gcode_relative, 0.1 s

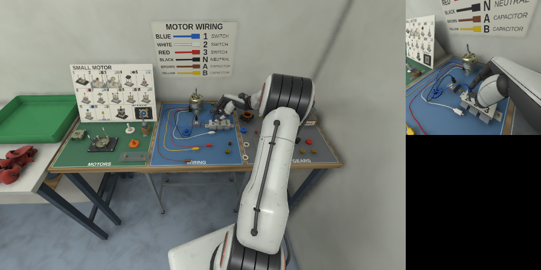R 702 -193 54, 7 65 -76, 100 -7 3, 2, tips 19 50 176, 23 83 178, 10 63 89, -14 61 80, -31 60 73. Base. Camera 17 127 717, 64 -24 -73, -35 -94 0

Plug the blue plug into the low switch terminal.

G91 G1 X0.0 Y0.0 Z0.0 A0.0 B0.0 C0.0 S4.4
M100 (middle) 0.0 -1.0 2.1
M100 (ring) 0.1 -0.7 1.1
